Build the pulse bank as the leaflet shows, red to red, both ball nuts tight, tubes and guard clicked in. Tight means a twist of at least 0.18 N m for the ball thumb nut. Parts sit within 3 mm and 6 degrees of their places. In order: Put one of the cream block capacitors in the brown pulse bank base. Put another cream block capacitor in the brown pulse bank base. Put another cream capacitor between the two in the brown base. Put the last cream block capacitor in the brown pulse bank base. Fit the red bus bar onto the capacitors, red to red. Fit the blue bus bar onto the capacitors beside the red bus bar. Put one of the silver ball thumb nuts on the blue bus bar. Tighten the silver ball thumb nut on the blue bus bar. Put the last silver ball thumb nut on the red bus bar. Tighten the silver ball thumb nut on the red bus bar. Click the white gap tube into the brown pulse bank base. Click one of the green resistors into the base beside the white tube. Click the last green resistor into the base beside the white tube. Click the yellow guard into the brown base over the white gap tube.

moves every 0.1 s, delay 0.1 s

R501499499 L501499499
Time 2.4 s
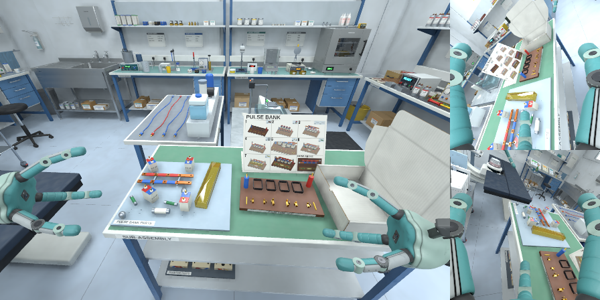C534 R551582307407512535536511593142t500418647i571541647m429541647e604632246 L425573321594516529526518405142t500582647i571459647m429459647e355538240 E488534

B502499496
B508497487
B517494474
B526490460
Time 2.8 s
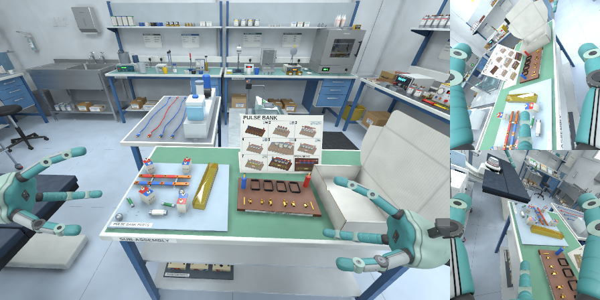C533 R551582308407512535536510593142t500418647i571541647m429541647e604632248 L425573322594516529526518405142t500582647i571459647m429459647e355538240 E488534

L502500505 B533487449
R502501505 B539484439
B544482431
B547481426
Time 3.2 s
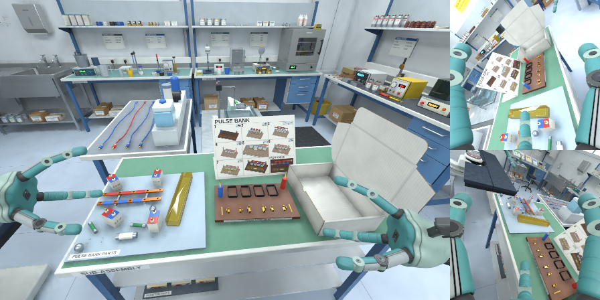C534 R552582308407512535536511593142t500418647i571541647m429541647e604632246 L426573322594516529526518405142t500582647i571459647m429459647e355538235 E488534

B549480423
B549479422
B548479424
B545481429
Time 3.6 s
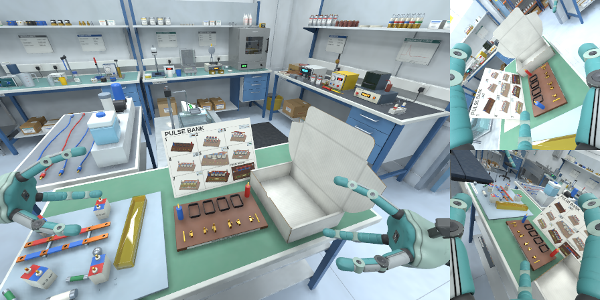C534 R551582307407512535536511593142t500418647i571541647m429541647e604632246 L425573321595516529526518405142t500582647i571459647m429459647e355538233 E488534

B540484436
B535486445
B528489456
B520492468
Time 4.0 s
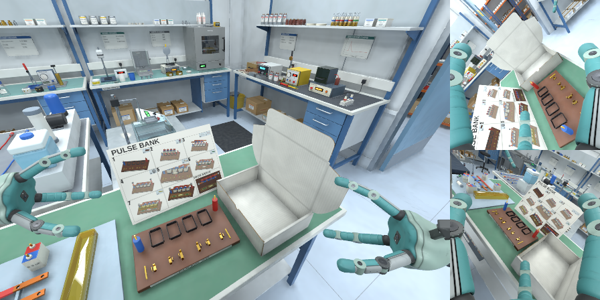C534 R551582306407512535536511593142t500418647i571541647m429541647e604632244 L425573320594516529526518405142t500582647i571459647m429459647e354538234 E488534

B511496482
hold
hold
hold
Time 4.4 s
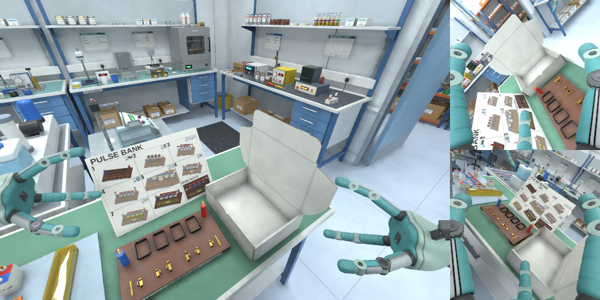C534 R551582306407512535536511593142t500418647i571541647m429541647e604632244 L425573320594516529526518405142t500582647i571459647m429459647e354538238 E488534

hold
hold
hold
hold
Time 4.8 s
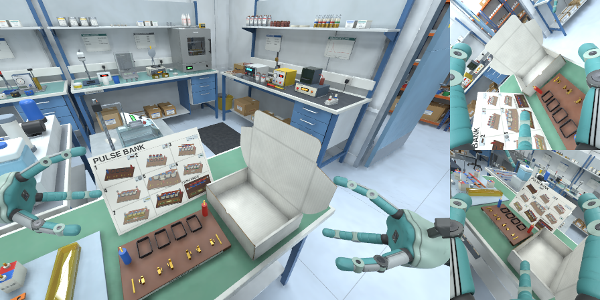C534 R551582307407512535536511593142t500418647i571541647m429541647e604632246 L425573321594516529526518405142t500582647i571459647m429459647e355538240 E488534

hold
hold
hold
hold
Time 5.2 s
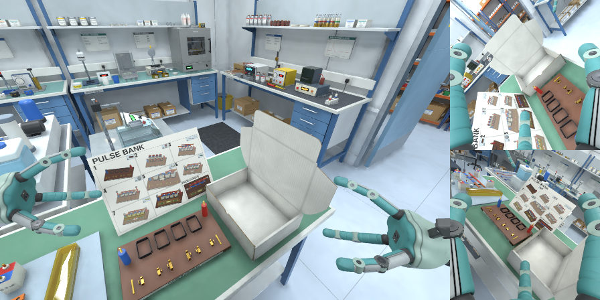C534 R551582307407512535536511593142t500418647i571541647m429541647e604632246 L425573321594516529526518405142t500582647i571459647m429459647e355538240 E488534

hold
E505502
E525508
E556519
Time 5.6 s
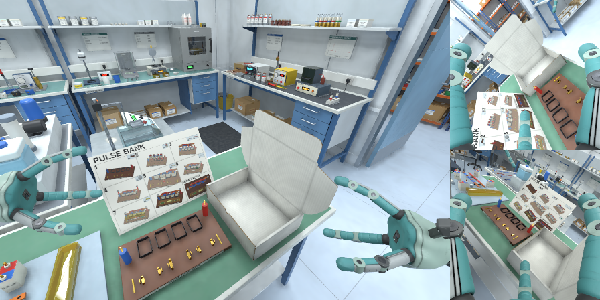C534 R552582307407512536537511592142t500418647i571541647m429541647e604632245 L426573322595516528525518405142t500582647i571459647m429459647e355538241 E489534

E591531
E618540
E632545
E630544
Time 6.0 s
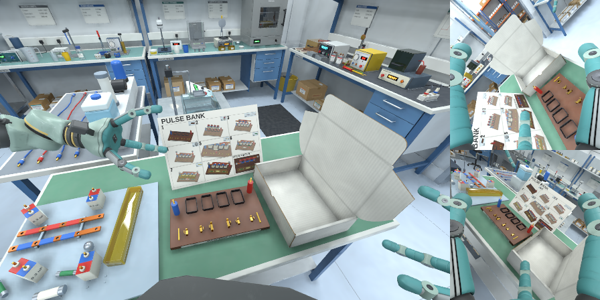C541 R576580282427512567568511573142t500418647i571541647m429541647e602629205 L464571342598516491488518402142t500582647i571459647m429459647e369535293 E510542

E612538
E581527
hold
hold
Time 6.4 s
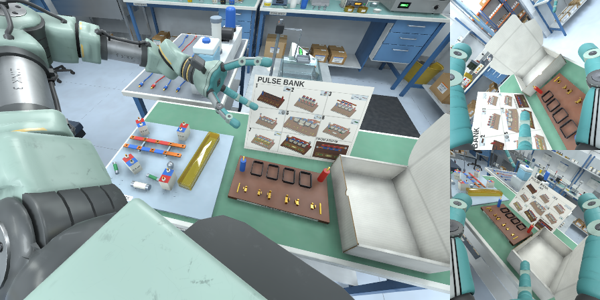C550 R590577243463512592593511535142t500418647i571541647m429541647e580627163 L516568346585516449447518417142t500582647i571459647m429459647e409533344 E536550

hold
hold
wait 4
L498499500501500500500
L496499502503500500500
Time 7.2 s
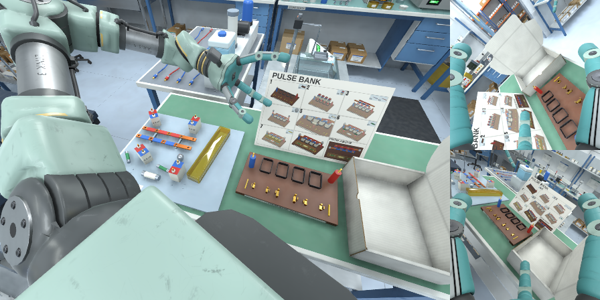C551 R590577239467512594594511531142t500418647i571541647m429541647e577627159 L521568346582516445443518420142t500582647i571459647m429459647e414532348 E539551

L492499505505499499500
L489499509507499499500
L485499512510499499500e492496494
L482500515512499500500e492493493
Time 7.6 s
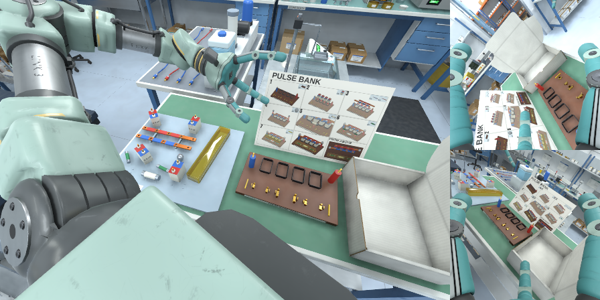C551 R590577239467512594594511531142t500418647i571541647m429541647e577627159 L519568348583518447444522420142t500582647i571459647m429459647e412533347 E539551

L478500517514499500500e490494492
L475501520515499500500e487495490
L471501522517499500500e485498489
L468503523518499500500e484499488
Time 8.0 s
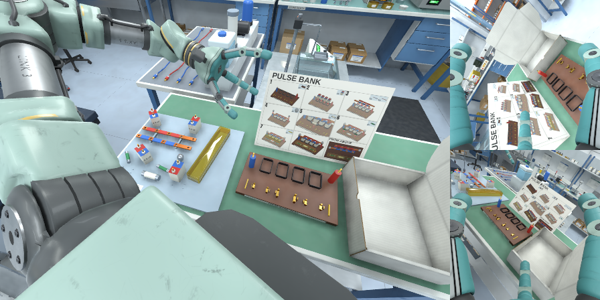C551 R590577239467512594594511531142t500418647i571541647m429541647e577627159 L512569354584526452445535424142t500582647i571459647m429459647e407531344 E539551

L464504524519499501500e484501488
L462506526519499501500e483502487
L459507526519499502500e483505487
L457509525519499503500e483506487
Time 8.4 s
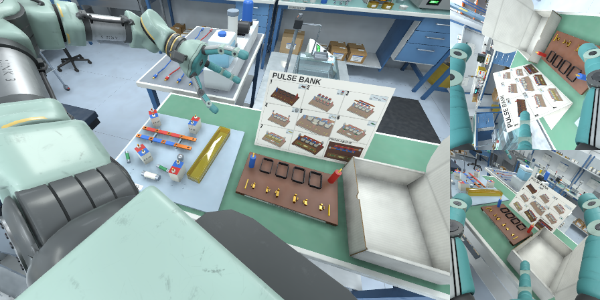C551 R590577239467512594594511531142t500418647i571541647m429541647e577627159 L499571364584536460446552434142t500582647i571459647m429459647e401531339 E539551

L456512525518499504500e484509488
L456514524518500505500e485510489
L456517523517500506500e486513490
L456518521516501506500e488515492
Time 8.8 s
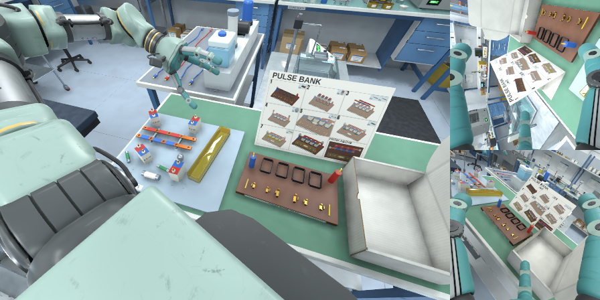C551 R590576239467512594594511531142t500418647i571541647m429541647e577626159 L484575374583548471445564446142t500582647i571459647m429459647e395535335 E539551

L457521520515501507500e489516492
L460522518514501507500e491517494
L463522517513502508500e493517495
L466523515511503508500e495520497
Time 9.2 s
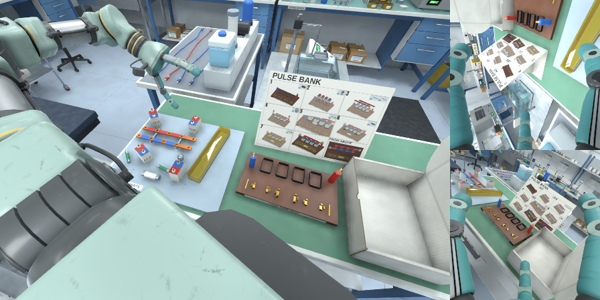C551 R590577240467512594594511531142t500418647i571541647m429541647e577627159 L468584383579559481439569460142t500582647i571459647m429459647e390541332 E539551

L468523514510503508500e497520500
L472523512509503508500e498519501
L475522511508503508500
L478521510507503508500
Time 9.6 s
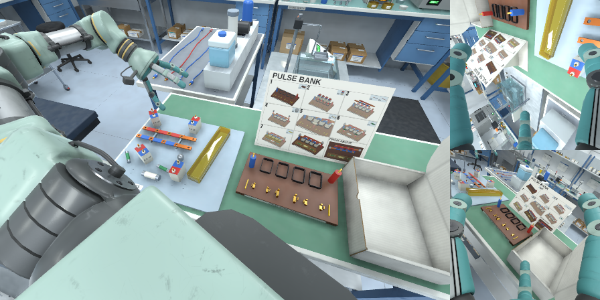C551 R590577240467512594594511531142t500418647i571541647m429541647e577627159 L456593389572568487432567471142t500582647i571459647m429459647e389547331 E539551

L480519509506504508500
L483516509505504508500
L486514508504503507500
L488511507504503507500
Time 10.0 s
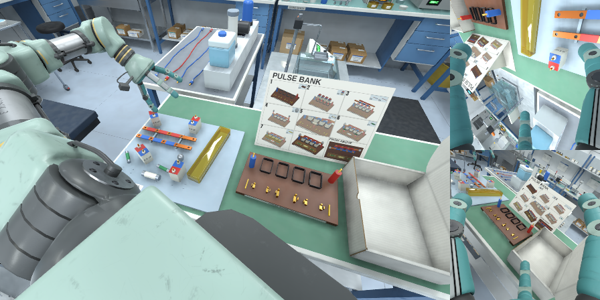C551 R590577240467512594594511531142t500418647i571541647m429541647e577627159 L448601393565575489424562480142t500582647i571459647m429459647e390551332 E539551

L490510505503503506500
L492507504503502505500
L494505503502502504500
L495503502e503504503
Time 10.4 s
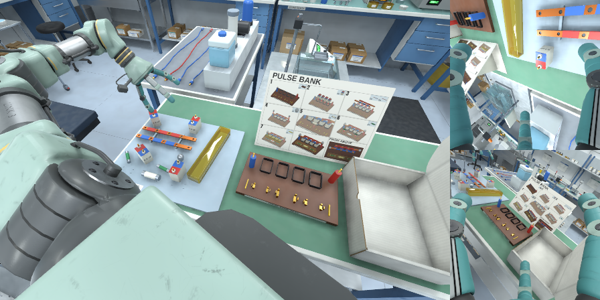C551 R590577239467512594594511531142t500418647i571541647m429541647e577627159 L444605396559580490419557485142t500582647i571459647m429459647e391555334 E539551

L497501501501501502500e502503502
Le501500501
hold
hold
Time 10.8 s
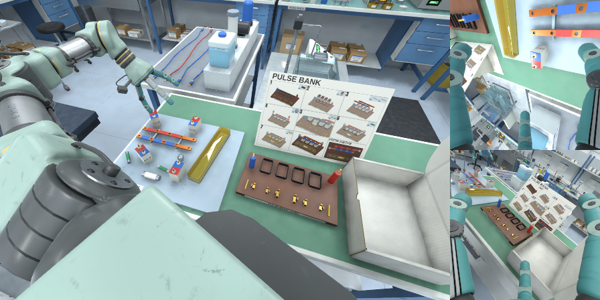C551 R590577239467512594594511531142t500418647i571541647m429541647e576627159 L443607397556582490418555487142t500582647i571459647m429459647e392556335 E539551

hold
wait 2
L500498497
L500497497
L500497497
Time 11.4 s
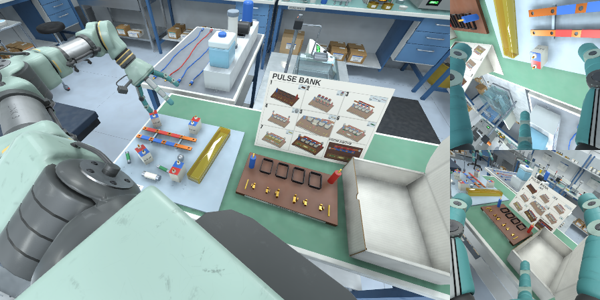C551 R590577239467512594594511531142t500418647i571541647m429541647e576627159 L443607397556582490417555487142t500582647i571459647m429459647e392556335 E539551

hold
hold
hold
L494496503501501502500t500493500i494503500m506503500
L486494509502502505500t500488500i489506500m511506500
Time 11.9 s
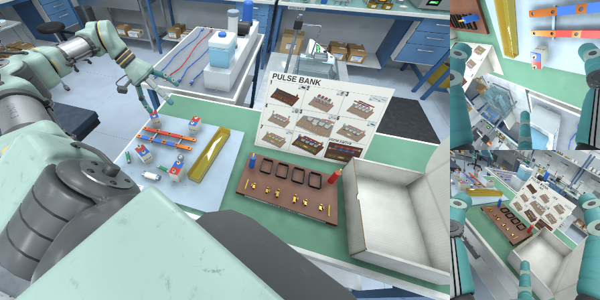C551 R590577239467512594594511531142t500418647i571541647m429541647e576627159 L443607397556582490417555487142t500582647i571459647m429459647e392556334 E539551

L477496517504503509500t500489500i490506500m510506500
L470501522505504513500t500491500i491506500m509506500
L465510527506505518500t500494500i491506500m509506500
L462519530507507523500t500495500i490506500m510506500
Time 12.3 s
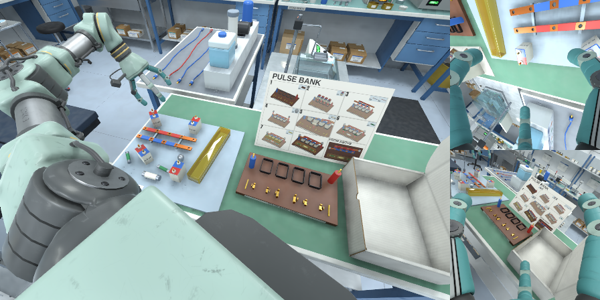C551 R590577240467512594594511531142t500418647i571541647m429541647e576627159 L434607404546589492411545493119t500568647i558467647m442467647e396560338 E539551

L464529528507508526500t500495500i490505500m510505500
L469537524506509526500t500493500i490505500m510505500
L478541517505508523500t500492500i490505500m510505500
L485541511505506519500t500492500i490506500m510506500
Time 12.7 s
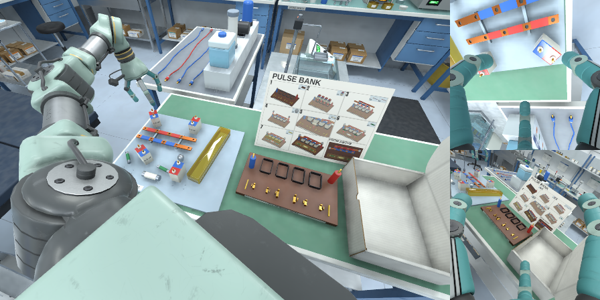C551 R590577239467512594594511531142t500418647i571541647m429541647e576627159 L421619414518598496402518505096t500560647i546473647m454473647e406564345 E539551

L492535505504504514500t500492500i490506500m510506500
L496527501502503509500t500492500i491505500m509505500
L499515499501502505500t500491500i496503500m504503500
Lt500490500i497502500m503502500
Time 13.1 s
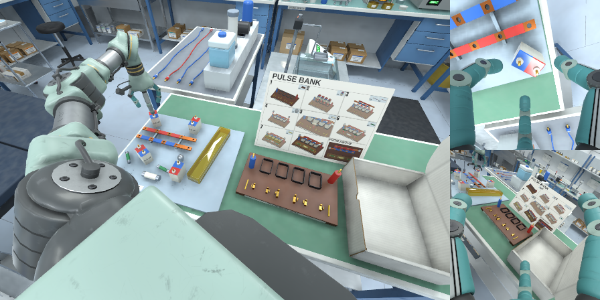C551 R590577239467512594594511531142t500418647i571541647m429541647e576627159 L417631417501600499401501511072t500550647i535479647m465479647e409569347 E539551

L501500499t500500499i498501499m502501499
Lt500490498i484509496m516509496
Lt500496500i499500500m501500500
hold
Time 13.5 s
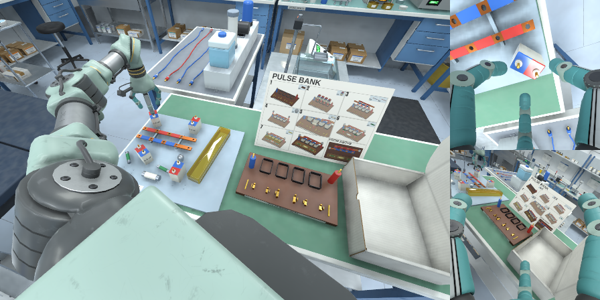C551 R590577239467512594594511531142t500418647i571541647m429541647e576627159 L417632417500600500401500511054t500542646i527484645m473484645e410570347 E539551

L500500498t500499501
L499506497
L499514497
L499520497t500499500i501500500m499500500
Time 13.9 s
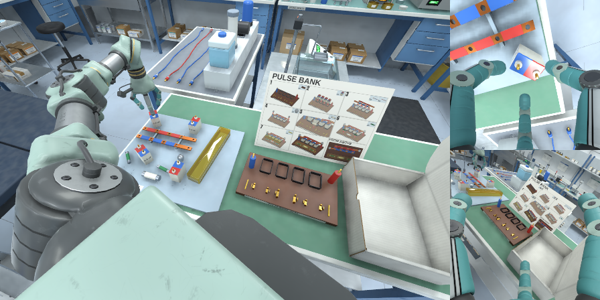C551 R590577239467512594594511531142t500418647i571541647m429541647e576627159 L417634416500600500401500511060t500539647i532481647m468481647e410571347 E539551

L499521497
L499518497
L499514498501500500500t500495500i496502500m504502500
L501509498i495503500m505503500
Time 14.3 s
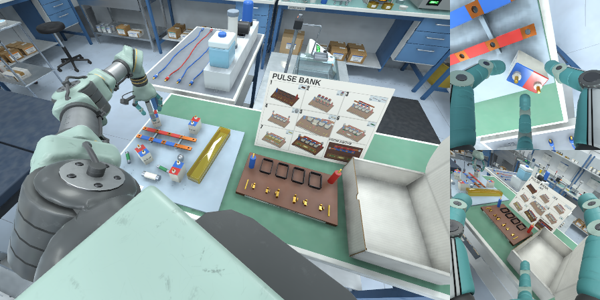C551 R590577239467512594594511531142t500418647i571541647m429541647e576627159 L416642416500600500401500511060t500538647i533481647m467481647e410574346 E539551

L501506498t500495500
Lt500495500i495503500m505503500
L500500499t500495500i495503500m505503500
Lt500494500
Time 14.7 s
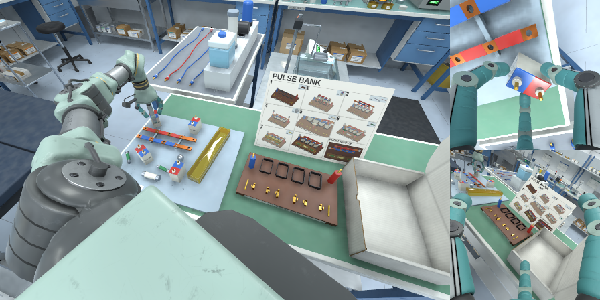C551 R590577239467512594594511531142t500418647i571541647m429541647e576627159 L417644416500600500401500511047t500532647i527484647m472484647e411576346 E539551

Lt500495500i495503500m500500499
Lt500495500i499500500m499499500
Lt500495498i493504497m508504497
Lt500491496i488507494m516509494
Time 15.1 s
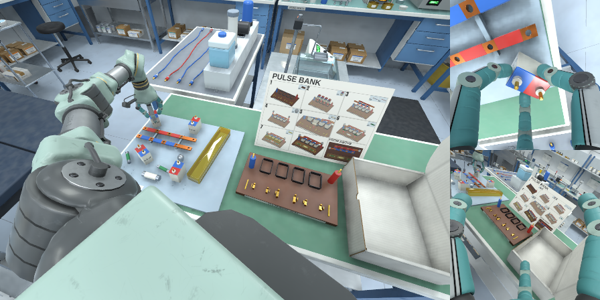C551 R590577239467512594594511531142t500418647i571541647m429541647e576627159 L417644416500600500401500511041t500527647i524486647m473484647e411576346 E539551

L500496498t500489495i484509493m519512492
L501487498
L504477496t500488495
L515468491500502500500
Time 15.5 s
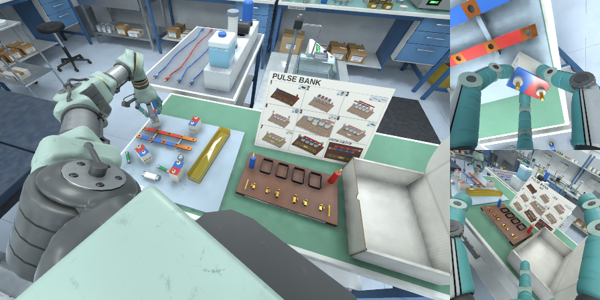C551 R590577239467512594594511531142t500418647i571541647m429541647e576627159 L417642416500600500401500511037t500526646i522488646m476486646e411575346 E539551

L528465483500504500500
L541464476500506500500t500487495i484508493m518511492
L551465471500507500500
L557467469500509500500
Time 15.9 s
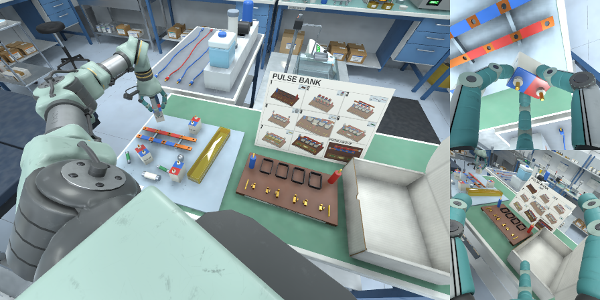C551 R590577239467512594594511531142t500418647i571541647m429541647e576627159 L427631410500600500401500516037t500526646i522488646m476486646e405570344 E539551

L560468467500510500500
L561470467500510499500
L562472466499511499500
L562475466499511499500
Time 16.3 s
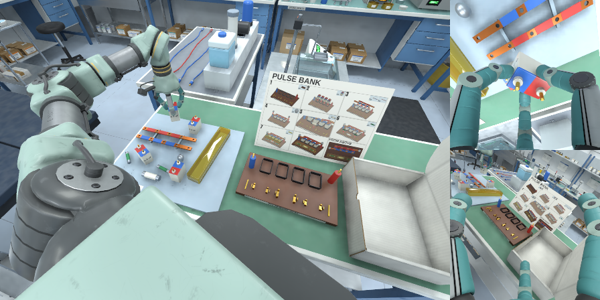C551 R590577239467512594594511531142t500418647i571541647m429541647e576627159 L449620399500600501404500528037t500526646i522488646m476486646e404567344 E539551

L563477465500512500500
L564479465500512500500
L564481465500512500500i484507493e536500520
L564484465499512499500e538496520
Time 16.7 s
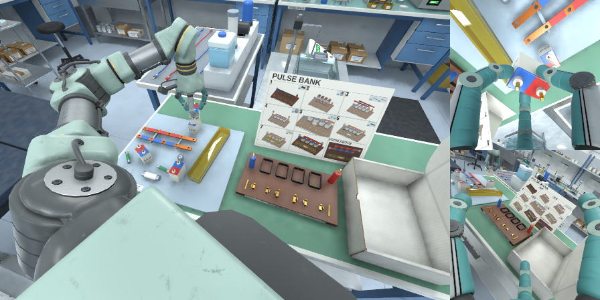C551 R590577239467512594594511531142t500418647i571541647m429541647e576627159 L472613387500600501409499542037t500526646i522487646m476486646e412568349 E539551

L564486465500512499500e542492520
L565489465500513500500e548493520
L565492465500513500500e551495518
L565498465499512500500e556496516
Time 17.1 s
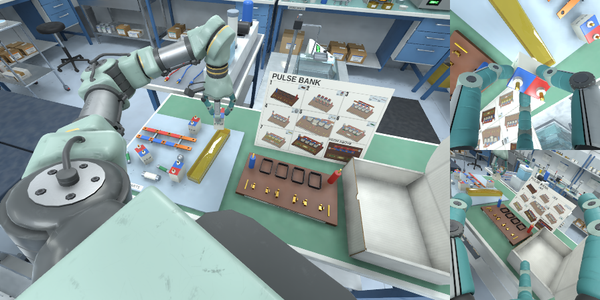C551 R590577239467512594594511531142t500418647i571541647m429541647e576627159 L495608374500600501417499555037t500526646i522487646m476486646e427566356 E539551

L565503464499511499500
L563511465500511499500
L561518466500511499500
L554530470500510500500e552515500
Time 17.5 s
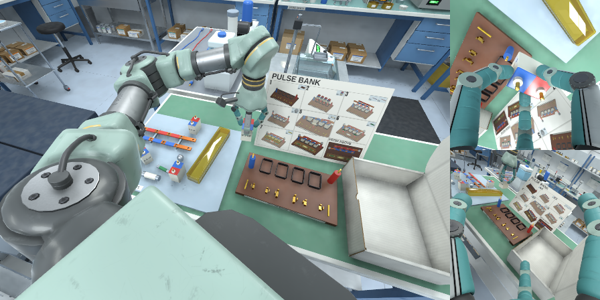C551 R590577239467512594594511531142t500418647i571541647m429541647e576627159 L518611362500600500426500567037t500526646i522487646m476486646e447567361 E539551

L547540474500509500500
L533546481500507499500
L522546487500506499500
L510540493500504499500
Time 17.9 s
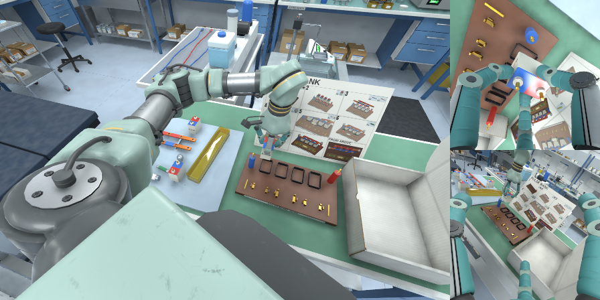C551 R590577239467512594594511531142t500418647i571541647m429541647e575627159 L534626353499600500433500574037t500526646i522487646m476486646e464573360 E539551

L503531497
L500518499i484506494m518512492
L499507500500501500500
hold
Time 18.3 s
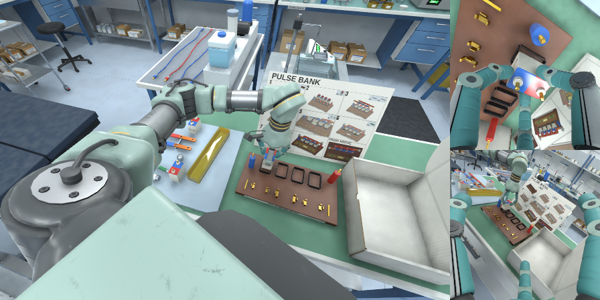C551 R590577239467512594594511531142t500418647i571541647m429541647e576627159 L536636352500600500435500576037t500526646i522487646m476486646e466581357 E539551

hold
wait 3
L498498501
hold
L498498501
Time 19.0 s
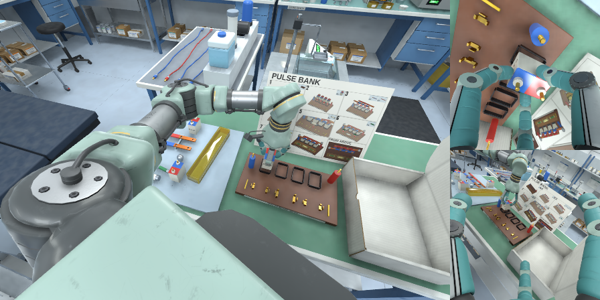C551 R590577239467512594594511531142t500418647i571541647m429541647e576627159 L536637352500600500436500577037t500526646i521486646m475486646e466582357 E539551

hold
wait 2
L498499499501500499500i486508493m520511491
L498501498501502498500
L497503497501503498500
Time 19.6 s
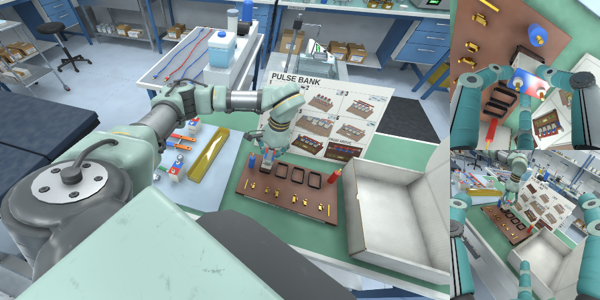C551 R590577239467512594594511531142t500418647i571541647m429541647e575627159 L536637352500600500436500577037t500526646i521487646m475486646e466581357 E539551

L497505496501503498500
L497505497
L498505499
L499504500
